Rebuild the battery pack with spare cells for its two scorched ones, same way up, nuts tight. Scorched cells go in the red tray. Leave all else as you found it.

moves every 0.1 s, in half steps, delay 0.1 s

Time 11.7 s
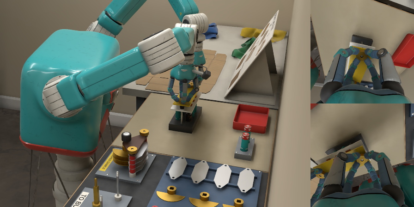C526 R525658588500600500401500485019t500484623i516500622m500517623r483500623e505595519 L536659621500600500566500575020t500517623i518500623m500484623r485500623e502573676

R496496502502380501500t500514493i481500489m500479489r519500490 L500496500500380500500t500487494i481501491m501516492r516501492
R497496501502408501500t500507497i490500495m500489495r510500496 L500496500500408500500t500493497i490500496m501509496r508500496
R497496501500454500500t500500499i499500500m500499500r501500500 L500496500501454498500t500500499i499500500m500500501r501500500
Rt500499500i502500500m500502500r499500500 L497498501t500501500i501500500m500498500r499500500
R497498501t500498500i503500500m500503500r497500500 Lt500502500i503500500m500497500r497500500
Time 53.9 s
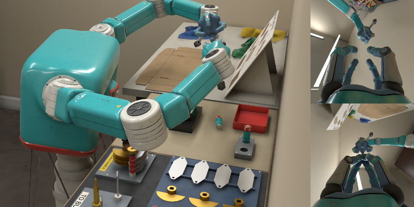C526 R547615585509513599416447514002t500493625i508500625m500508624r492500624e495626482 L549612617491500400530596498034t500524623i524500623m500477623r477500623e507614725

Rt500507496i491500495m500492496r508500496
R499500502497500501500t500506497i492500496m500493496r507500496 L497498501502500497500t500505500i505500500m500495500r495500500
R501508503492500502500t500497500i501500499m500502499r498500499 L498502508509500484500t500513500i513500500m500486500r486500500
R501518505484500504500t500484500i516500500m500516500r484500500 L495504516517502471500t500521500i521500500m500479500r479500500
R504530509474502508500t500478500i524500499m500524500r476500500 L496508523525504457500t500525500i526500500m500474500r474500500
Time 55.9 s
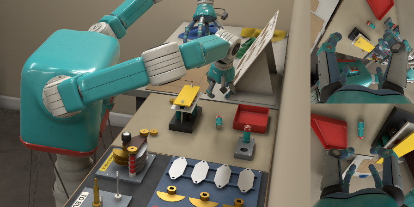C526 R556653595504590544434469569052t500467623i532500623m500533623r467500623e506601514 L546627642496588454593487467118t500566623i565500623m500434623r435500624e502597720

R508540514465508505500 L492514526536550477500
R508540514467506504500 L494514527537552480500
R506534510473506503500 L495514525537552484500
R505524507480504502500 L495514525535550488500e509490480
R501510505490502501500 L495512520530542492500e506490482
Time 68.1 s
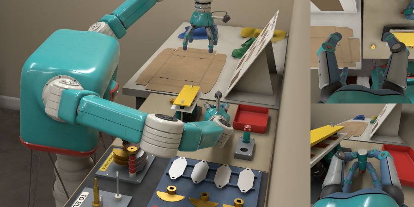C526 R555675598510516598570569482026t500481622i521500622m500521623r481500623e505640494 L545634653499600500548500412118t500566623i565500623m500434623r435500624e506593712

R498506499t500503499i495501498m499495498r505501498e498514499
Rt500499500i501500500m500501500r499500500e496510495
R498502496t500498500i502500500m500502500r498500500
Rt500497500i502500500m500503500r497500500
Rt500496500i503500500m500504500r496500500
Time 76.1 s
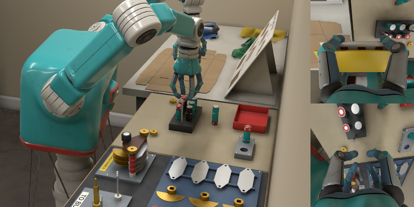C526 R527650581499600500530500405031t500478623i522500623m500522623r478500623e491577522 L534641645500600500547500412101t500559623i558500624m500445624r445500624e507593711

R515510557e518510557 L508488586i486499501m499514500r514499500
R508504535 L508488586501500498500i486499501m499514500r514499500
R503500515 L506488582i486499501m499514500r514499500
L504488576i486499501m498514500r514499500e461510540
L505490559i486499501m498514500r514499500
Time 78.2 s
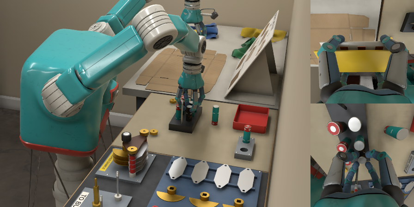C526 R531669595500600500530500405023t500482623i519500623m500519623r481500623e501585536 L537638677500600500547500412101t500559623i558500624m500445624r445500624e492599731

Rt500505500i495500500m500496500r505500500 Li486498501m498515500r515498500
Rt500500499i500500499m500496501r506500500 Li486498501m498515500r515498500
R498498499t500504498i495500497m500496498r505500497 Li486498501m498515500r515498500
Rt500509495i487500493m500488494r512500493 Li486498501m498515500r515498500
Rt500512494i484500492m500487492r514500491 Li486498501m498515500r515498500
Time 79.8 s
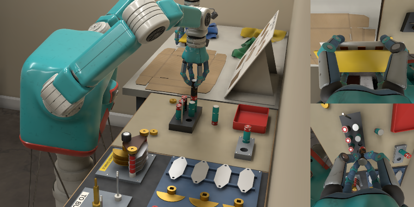C526 R536644595503600507531506405015t500486623i515500623m500515622r486500623e495579533 L537638677500600500547500412101t500559623i558500624m500445624r445500624e492599731

R598518494541494482500m501482490e531546451 Li487498501m497515500r515498500
R601530496543494481500e537560452 Li487498501m497515500r515498500
R601532496544494479500 Li487498501m497515500r515498500
R600532498544494479500 Li487498501m497515500r515498500
R600532498543496478500 Li487498501m497515500r514498500
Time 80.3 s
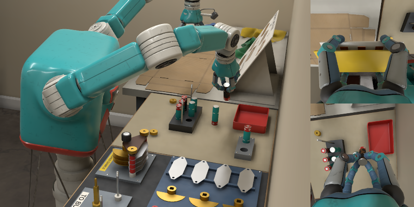C526 R563650595517588544539535415015t500487623i515500623m500515622r486500622e503592520 L537638677500600500547500412101t500559623i558500624m500445624r445500624e492599731

R593530498540496479500 Li487498501m497515500r514498500
R583528500537496480500 Li487498501m497515500r515498500
R561520498527498485500 Li487498501m497515500r515498500
R538510499517500491500 Li487498501m497515500r515498500
R515500502 Li487498501m497515500r515498500
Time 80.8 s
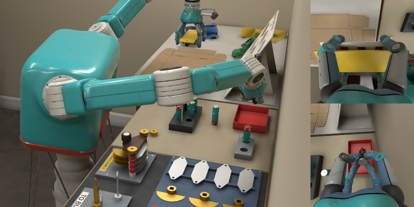C526 R586657595527566570548553430015t500487623i515500623m500515622r486500622e512616515 L538638677500600500547500412101t500559623i558500624m500445624r445500624e492599731

Li487498501m497515500r515498500
R498496499501500498500 Li487498501m497515500r515498500
Lt499491501i487498501m497515500r515498500
Li487498501m497515500r515498500
R497496501 Li487498501m497515500r515498500
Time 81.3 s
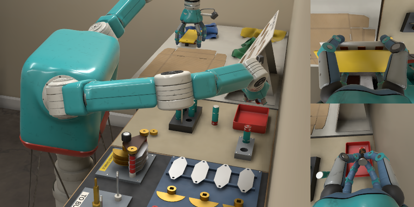C526 R587657595529564571549554432015t500487623i515500623m500515622r486500622e513619515 L537638677500600500547500412101t500559624i558500624m500445624r445500624e492599731

Rm501482490r518499490 Li487498501m497515500r515498500
R497496501m501482490 Li487498501m497515500r515498500
R496496502m501482490 Li487498501m497515500r515498500
Rm501482490 Li487498501m497515500r515498500
Rm501482490 Li487498501m497515500r515498500
Rm502482490 Li487498501m497515500r515498500
Rm502482490r518499490 Li487498501m497515500r515498500
Rm502482490r518499490 Li487498501m497515500r515498500
R500500504m502482490r518499490 Li487498501m497515500r515498500
R504508514m502482490r518499490 Lt499491501i487498501m497515500r515498500
R508524526500502500500m502482490r518499490 Lt499491501i487498501m496515500r515498500
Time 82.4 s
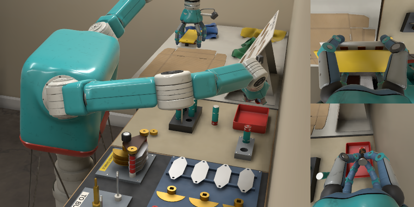C526 R587657596528564571549554432015t500487623i515500623m500515622r486500623e513619515 L537638677500600500547500412101t500559624i558500624m500445624r445500624e492599731

R512540535m502482490r518499490 Lt499491501i487498501m496515500r515498500
R512550532i481499489m502482489r518499490 Lt499491501i488498501m496515500r515498500
R505552519i481499489m502482489r518499490 Lt499491501i488498501m496515500r515498500
R500544507m502482490r518499490e506522510 Lt499491501i488498501m496515500r515498500
R499530502i481499489m502482490r518499490 Lt499491501i487498501m496515500r515498500
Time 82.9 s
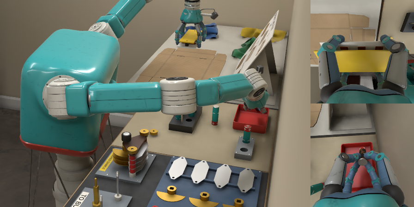C526 R590671603529564571548554431015t500486623i515500623m500515622r486500623e516627523 L537638677500600500547500412101t500559624i559500624m500445624r445500624e492599731

R498514499t500507497i490500496m501491496r509500496 Lt499491501i488498501m496515500r515498500
R498506499t500501500i499500500m500499500r501500500 Lt499491501i488498501m496515500r515498500
Rt500499500i501500500m500501500r499500500 Lt499491501i488498501m496515500r515498500
R497500501t500497500i503500500m500502500r498500500 Lt499491501i488498501m496515500r515498500
R497500501t500500499i500500499m500499499r500500499 Lt499491501i488498501m496515500r515498500
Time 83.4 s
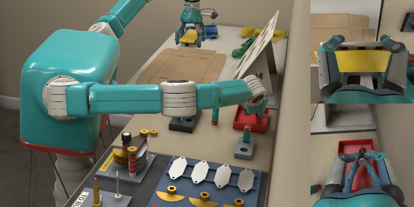C526 R590673603529564571548554431019t500485623i516500623m500517623r485500623e516628523 L537638677500600500547500412101t500559624i559500624m500445624r445500624e492599731

R497500501t500499499i501500499m500501499r499500499 Lt499491501i488498501m496515500r515498500
R497500501t500493500i507500500m500507500r493500500 Lt499491501i488498501m496515500r515498500
Rt500490500i509500500m500511500r490500500 Lt499491501i488498501m496515500r515498500
R498498499i507500501 Lt499491501i488498501m496515500r515498500
Lt499491501i488498501m496515500r515498500
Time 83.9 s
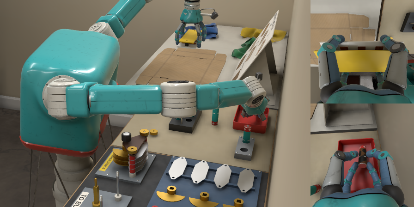C526 R590674603529564571548554431034t500477623i523500623m500524622r478500623e517629523 L537638677500600500547500412101t500559624i559500624m500445624r445500624e492599731

Rm500501500 Lt499491501i488498501m496515500r515498500
Ri501500500m500499501 Lt499491501i488498501m496515500r515498500
Lt499491501i488498501m496515500r515498500
Lt499491501i488498501m496515500r515498500
Lt499491501i488498501m496515500r515498500
Lt499491501i488498501m496515500r515498500
Lt499491501i488498501m496515500r515498500
R498498499 Lt499491501i488498501m496515500r515498500
Lt499491501i488498501m496515500r515498500
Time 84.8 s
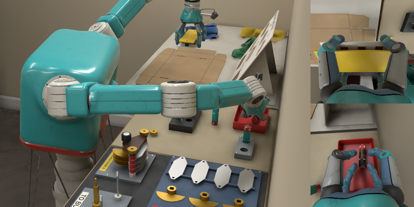C526 R590674603529564571548554431038t500474623i526500623m500526623r474500623e517629523 L537638677500600500547500412101t500559624i559500624m500445624r445500624e492599731

Lt499491501i488498501m496515500r515498500
R500494500 Lt499491501i488498501m496515500r515498500
R500484500 Lt499491501i488498501m496515500r515498500
R497470501 Lt499491501i488498501m496515500r515498500
R497446501 Lt499491501i488498501m496515500r515498500
R496428500497500501500t500503500i498500500m500497500r503500500 Lt499491501i488498501m496515500r515498500
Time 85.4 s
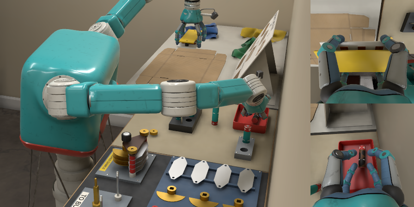C526 R590672602529564571548554431038t500474623i526500623m500526623r474500623e516627523 L537638677500600500547500412101t500559624i559500624m500445624r445500624e492599731

R483422497488502505500t500503499i494500498m500494498r505500499 Lt499491501i488498501m496515500r515498500
R465430496478502510500t500502500i498500500m500498500r502500500 Lt499491501i488498501m496515500r515498500
R440452496460500516500t500504499i493500498m500493498r506500498 Lt499491501i488498501m496515500r515498500
R420478491449498521500t500500501i501500501m500501501r500500501 Lt499491501i488498501m496515500r515498500
R411494490442500524500t500503499i494500498m500494498r506500498 Lt499491501i488498501m496515500r515498500
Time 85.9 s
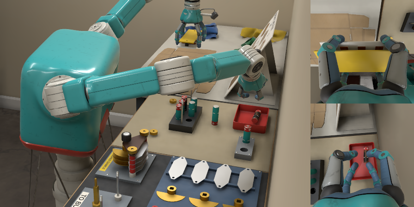C526 R583656601524577559544545422031t500477622i522500622m500522623r478500622e513610525 L537638677500600500547500412101t500559624i559500624m500445624r445500624e492599731

R411500490439500525500t500498501i503500501m500503501r498500501e476436565 Lt499491501i488498501m496515500r515498500
R416500493442500524500e478450570 Lt499491501i488498501m496515500r515498500
R423498493449500521500t500498501e481466565 Lt499491501i488498501m496515500r515498500
R444500493463500516500r498500501 Lt499491501i488498501m496515500r515498500
R465500496475500511500 Lt499491501i488498501m496515500r515498500
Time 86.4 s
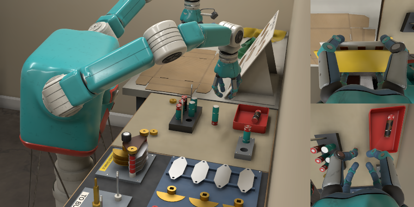C526 R560656598505599511539509408032t500477623i522500623m500522623r478500623e507595540 L537638677500600500547500412101t500559624i559500624m500445624r445500624e492599731

R482498499 Lt499491501i488498501m496515500r515498500
Lt499491501i488498501m496515500r515498500
R497496501500500500500 Lt499491501i488498501m496515500r515498500
Lt499491501i488498501m496515500r515498500
Lt499491501i488498501m496515500r515498500
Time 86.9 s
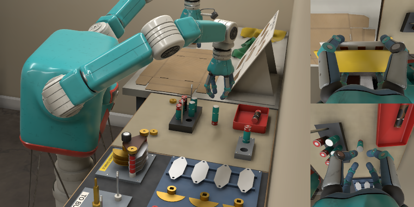C526 R555657597500600500538500408033t500477623i523500623m500523623r477500623e506594545 L537638677500600500547500412101t500559624i559500624m500445624r445500624e492599731

R498498499 Lt499491501i488498501m496515500r515498500
Lt499491501i488498501m496515500r515498500
Lt499491501i488498501m495515500r515498500
R496504502 Lt499491501i488498501m495515500r515498500
R494516506 Lt499491501i488498501m495515500r515498500
R492532509 Lt499491501i488498501m495515500r515498500
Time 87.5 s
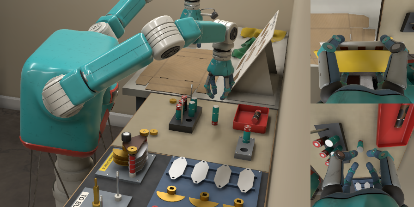C526 R555658597500600500538500408033t500477623i523500623m500523623r477500623e506594545 L537638677500600500547500412101t500559624i559500624m500445624r445500624e492599731

R492546509 Lt499491501i488498501m495515500r515498500
R493548508t500505500i495500500m500495500r505500500 Lt499491501i489498501m495515500r515498500
R496540502 Lt499491501i489498501m495515500r515498500
R497524501t500505500m500495500r506500500 Lt499491501i488498501m495515500r515498500
R497510501t500505500i495500500m500495500r506500500 Lt499491501i488498501m495516500r515498500
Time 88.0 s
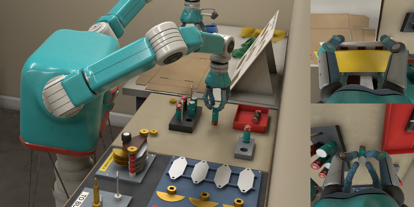C526 R554669599500600500538500408025t500481623i520500623m500520623r481500623e508598545 L537638677500600500547500412101t500559624i559500624m500445624r446500624e492599731

Rt500505500i495500500m500495500r506500500 Lt499491501i488497501m495516500r515498500
Rt500505500i495500500m500495500r506500500 Lt499491501i488497501m495515500r515498500
Ri499500500m500499500r501500500 Lt499491501i488497501m495515500r515498500
Rt500505497i492500496m500492496r509500496 Lt499491501i488497501m495515500r515498500
Rt500510494i485500492m500484491r516500491 Lt499491501i488497501m495515500r515498500
Rt500513492i480500488m500479487r521500487 Lt499491501i488497501m495516500r515498500
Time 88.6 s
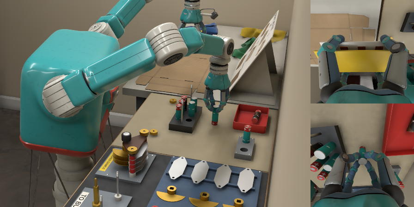C526 R554670599500600500538500408018t500485624i516500624m500516624r485500624e509599545 L537638677500600500547500412101t500559624i559500624m500445624r446500624e492599731

Rm500480489 Lt499491501i488497501m495516500r515498500
R500490500 Lt499491501i488497501m495515500r515498500
R500478500 Lt499491501i488497501m495515500r515498500
R497462501 Lt499491501i488497501m495515500r515498500
R497446501 Lt499491501i488497501m495515500r515498500
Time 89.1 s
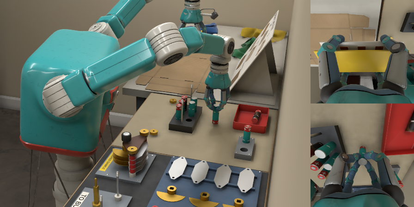C526 R554669599500600500538500408015t500486623i515500622m500515623r486500623e508598545 L537638677500600500547500412101t500559624i559500624m500445624r446500624e492599731

R497430501 Lt499491501i488497501m496516500r515498500
R498418499500502500500e482468508 Lt499491501i488497501m496516500r515497500
R494424499500512500500 Lt499491501i488497501m496515500r515497500
R487442499500524500500 Lt499491501i488497501m496515500r515497500
R480462495500540500500 Lt499491501i489497501m496515500r515497500
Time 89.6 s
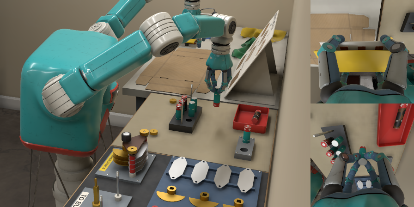C526 R554651599500600500535500406015t500486623i515500622m500515623r486500623e504591546 L537638677500600500547500412101t500559624i559500624m500445624r446500624e492599731

R472474493498558499500 Lt499491501i489497501m496515500r515497500
R463484492498574499500 Lt499491501i488497501m496516500r515497500
R456492493500588500500e466456492 Lt499491501i488497501m496516500r515497500
R452498491501596498500e459454495 Lt499491501i488497501m496515500r515497500
R450500490501598498500e457454498 Lt499491501i488497501m496515500r515497500
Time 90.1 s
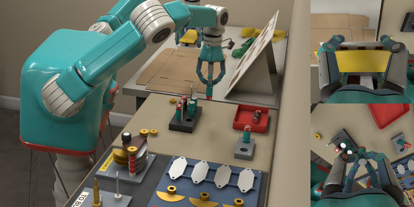C526 R546646597500600500478500402015t500486623i515500622m500515623r486500623e498582544 L537638677500600500547500412101t500559624i559500624m500445624r446500624e492599731

R452502491500598500500e457458503 Lt499491501i488497501m496515500r515497500
R454500492500598500500e464466498 Lt499491501i488497501m496516500r515497500
R458500492500586500500e477480487 Lt499491501i488497501m496516500r515497500
R469500494500562500500e488490484 Lt499491501i488497501m496515500r515497500
R481498496500536500500e493494492 Lt499491501i488497501m496515500r515497500
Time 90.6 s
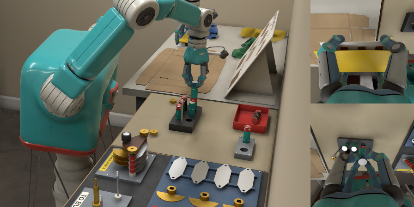C526 R534647595500600500411500455015t500486623i515500622m500515623r486500623e488572543 L537638677500600500547500412101t500559624i559500624m500445624r446500624e492599731

R491496499500516500500e497498498 Lt499491501i488497501m496515500r515497500
Lt499491501i488497501m496516500r515497500
Lt499491501i488497501m496515500r515497500
Lt499491501i488497501m496515500r515497500
Lt499491501i488497501m496515500r515497500
Lt499491501i488497501m496515500r515497500
R500504500 Lt499491501i488497501m496515500r515497500
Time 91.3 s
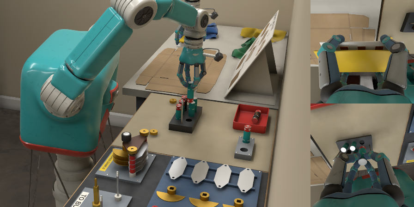C526 R531647595500600500405500470015t500486623i515500622m500515623r486500623e487572542 L537638677500600500547500412101t500559624i559500624m500445624r446500624e492599731

R499514502503500499500 Lt499491501i488497501m496515500r515497500
R497530501 Lt499491501i488497501m496515500r515497500
R498548499 Lt499491501i488497501m496516500r515497500
R497560501502500501500 Lt499491501i488497501m496515500r515497500
R497558501 Lt499491501i488497501m496515500r515497500
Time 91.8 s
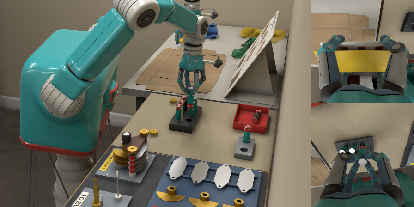C526 R532654595500600501405500470015t500486623i515500622m500515623r486500623e489574542 L537638677500600500547500412101t500559624i559500624m500445624r446500624e492599731

R497546501 Lt499491501i488497501m496515500r515497500
R497530501 Lt499491501i488497501m496515500r515497500
R498518499 Lt499491501i488497501m496515500r515497500
R498512499 Lt499491501i488497501m496515500r515497500
R498508499 Lt499491501i488497501m496515500r515497500
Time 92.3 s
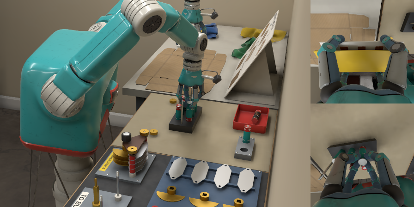C526 R532666595499600502405500470015t500486623i515500622m500515623r486500623e493577543 L537638677500600500547500412101t500559624i559500624m500445624r446500624e492599731

Lt499491501i488497501m496515500r515497500
Lt499491501i488497501m496515500r515497500
Lt499491501i488497501m496515500r515497500
Lt499491501i488497501m496515500r515497500
R497498501 Lt499491501i488497501m496515500r515497500
R497502501 Lt499491501i488497501m496515500r515497500
R497508501 Lt499491501i488497501m496515500r515497500
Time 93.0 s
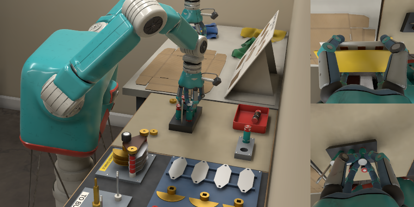C526 R531667595499600502405500470015t500486623i515500622m500515623r486500623e494578544 L537638677500600500547500412101t500559624i559500624m500445624r446500624e492599731

R498510499 Lt499491501i488497501m496515500r515497500
R498506499t500506497i490500496m500490496r510500495 Lt499491501i488497501m496515500r515497500
Rt500500501i499500500m500499500r501500500 Lt499491501i488497501m496515500r515497500
R497490501t500499500i501500500m500501500r499500500 Lt499491501i488497501m496515500r515497500
R498478499t500497500i503500500m500503500r498500500 Lt499491501i488497501m496515500r515497500
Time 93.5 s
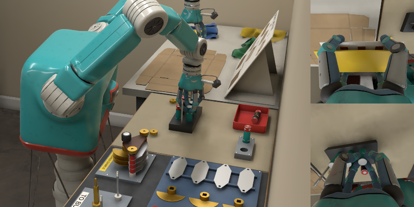C526 R531669595500600502405500470017t500485624i516500623m500516623r485500624e494579544 L537638677500600500547500412101t500559624i559500624m500445624r446500624e492599731

R500458500t500497499i503500499m500503499r497500499 Lt499491501i488497501m496515500r515497500
R499436502t500494499i506500499m500506499r493500499 Lt499491501i488497501m496515500r515497500
R496426514t500495500i504500500m500504500r494500500 Lt499491501i488497501m496515500r515497500
R491432539498500499500e478482526 Lt499491501i488497501m496515500r515497500
R489454563e486492552 Lt499491501i488497501m496515500r515497500
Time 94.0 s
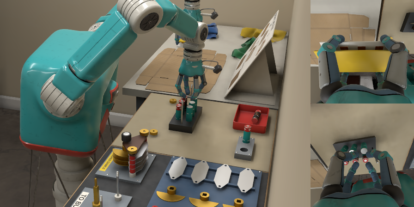C526 R531655597500600502405500470029t500479623i521500622m500521623r479500623e491575542 L537638677500600500547500412101t500559624i559500624m500445624r446500624e492599731

R485486582 Lt499491501i488497501m496515500r515497500
R487506575497500501500 Lt499491501i488497501m496515500r515497500
R491508552 Lt499491501i488497501m496515500r515497500
R493502528 Lt499491501i488497501m496515500r515497500
Lt499491501i488497501m496515500r515497500
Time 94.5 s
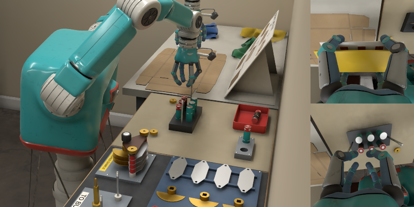C526 R528653614499600500405499470030t500478623i522500623m500522623r478500623e490577557 L537638677500600500547500412101t500559624i559500624m500445624r446500624e492599731

R499498502 Lt499491501i488497501m496515500r515497500
Lt499491501i488497501m496515500r515497500
Lt499491501i488497501m496515500r515497500
Lt499491501i488497501m496515500r515497500
Lt499491501i488497501m496515500r515497500
R497502501 Lt499491501i488497501m496515500r515497500
R497510501 Lt499491501i488497501m496515500r515497500
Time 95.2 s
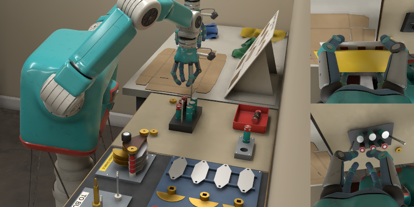C526 R528654615499600500405499470030t500478623i522500623m500522623r478500623e490577558 L537638677500600500547500412101t500559624i559500624m500445624r446500624e492599731

R497526501 Lt499491501i488497501m496515500r515497500
R497542501 Lt499491501i488497502m496515500r515497500
R497550501 Lt499491501i488497502m496515500r515497500
R497548501 Lt499491501i488497501m496516500r515497500
R497538501t500505500i496500500m500495500r505500500 Lt499491501i488497501m496516500r515497500
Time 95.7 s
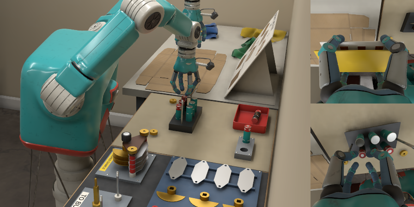C526 R528664615499600500405499470030t500478623i522500623m500522623r478500623e492580559 L537638677500600500547500412101t500559624i559500624m500445624r446500624e492599731

R497528501 Lt499491501i488497501m496516500r515497500
R498516499t500505500i496500500m500495500r505500500 Lt499491501i488497501m496515500r515497500
Rt500505500i496500500m500495500r506500500 Lt499491501i488497501m496515500r515497500
Rt500505500i496500500m500495500r505500500 Lt499491501i488497501m496515500r515497500
Rt500503500i496500500m500497500r506500500 Lt499491501i488497501m496516500r515497500
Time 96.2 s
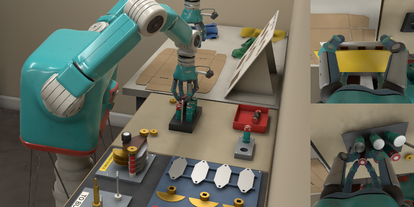C526 R528670615499600500405499470019t500484623i517500623m500517623r484500624e494583560 L537638677500600500547500412101t500560624i559500624m500445624r446500624e492599731

Rt500501499i499500500m500498499r502500499 Lt499491501i488497501m496516500r515497500
Rt500506497i492500496m500490495r509500495 Lt499491501i488497501m496515500r515497500
Rt500512494i485500492m500483491r516500491 Lt499491501i488497501m496515500r515497500
Rt500515492i481500489m500479488r520500488 Lt499491501i488497501m496515500r515497500
Rt500514492 Lt499491501i488497501m496516500r515497500
R497492501 Lt499491501i488497501m496516500r515497500
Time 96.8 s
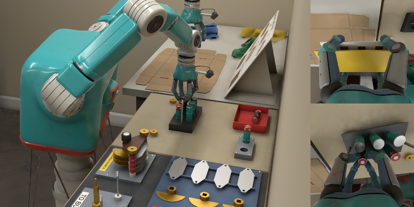C526 R528669615499600500405499470015t500486623i515500623m500515623r486500623e494583560 L537638677500600500547500412101t500560624i559500624m500445624r446500624e492599731

R499480502 Lt499491501i488497501m496515500r515497500
R500464500 Lt499491501i488497501m496515500r515497500
R498450499 Lt499491501i488497501m496515500r515497500
R498432499e480478491 Lt499491501i488497501m496516500r515497500
R499412502e475474490 Lt499491501i488497501m496516500r515497500
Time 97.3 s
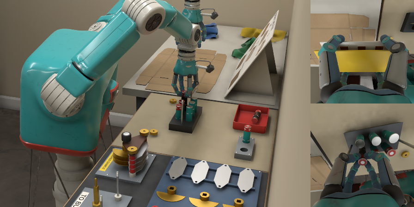C526 R528663615499600500405499470015t500486623i515500622m500515623r486500623e492580559 L537638677500600500547500412101t500560624i559500624m500445624r446500624e492599731

R503408499503494499500e480476486 Lt499491501i488497501m496515500r515497500
R510418494505488499500 Lt499491501i488497501m496515500r515497500
R525446489512476495500 Lt499491501i488497501m496515500r515497500
R543476481519458488500 Lt499491501i488497501m496516500r515497500
R555500476523448483500 Lt499491501i488497501m496516500r515497500
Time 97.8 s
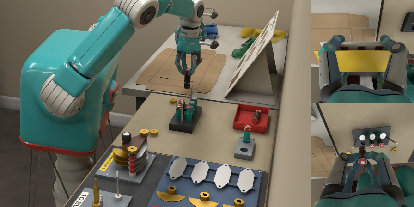C526 R531643614501600505408503461015t500486623i515500622m500515623r486500623e489575554 L537638677500600500547500412101t500560624i559500624m500445624r446500624e492599731

R559512474523444481500 Lt499491501i488497501m496515500r515497500
R560518477523444476500 Lt499491501i488497501m496515500r515497500
R560520477522444474500 Lt499491501i489497501m496515500r515497500
R559520474521446471500 Lt499491501i489497501m496516500r515497500
R558518476521448468500 Lt499491501i489497501m496516500r515497500
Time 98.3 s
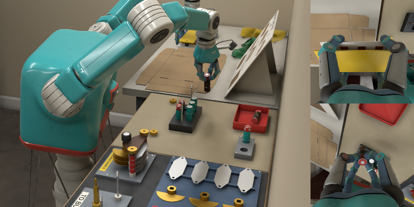C526 R548646608512595529441530425015t500486623i515500622m500515623r486500623e499583535 L537638677500600500547500412101t500560624i559500624m500445624r446500624e492599731

R558520476518448464500 Lt499491501i489497501m496516500r515497500
R560520477518448462500e526556446 Lt499491501i489497501m496515500r515497500
R561520475516450461500 Lt499491501i489497501m496515500r515497500
R561520475513452457500 Lt499491501i489497501m495516500r515497500
R558520476513454454500 Lt499491501i489497501m495516500r515497500
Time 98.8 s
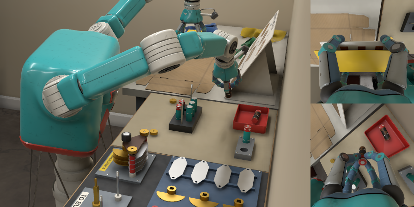C526 R565652602521582553495555417015t500486623i515500622m500515623r486500623e506598520 L537638677500600500547500412101t500560624i559500624m500445624r446500624e492599731

R557518477514458452500 Lt499491501i489497501m495516500r515497500
R549516480511464458500 Lt499491501i489497501m495515500r515497500
R537512484507474467500 Lt499491501i489497501m495515500r515497500
R520504493505486480500 Lt499491501i489497501m495516500r515497500
R505500499 Lt499491501i489497501m495516500r515497500
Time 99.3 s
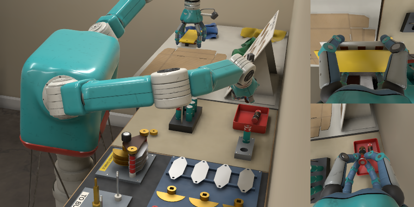C526 R579657597529566569544555429015t500486623i515500622m500515623r486500623e511617510 L538638677500600500547500412101t500560624i559500624m500445624r446500624e492599731

R500496500501498498500 Lt499491501i489497501m495516500r515497500
Lt499491501i489497501m495515500r515497500
Lt499491501i489497501m495515500r515497500
Lt499491501i489497501m495516500r515497500
Lt499491501i489497501m495516500r515497500
Lt499491501i489497501m495516500r515497500
R496498502 Lt499491501i489497501m495515500r515497500
